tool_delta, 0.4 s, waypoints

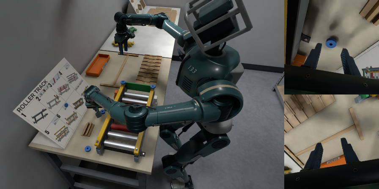R -120 613 1025, 0 100 0, -46 0 -89, 42. L -240 785 678, -2 94 34, -100 0 -5, 45. Base. Camera 843, 0 70 71, 100 0 0

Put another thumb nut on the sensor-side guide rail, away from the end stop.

R500500500 L502501504500500500500 B500500500
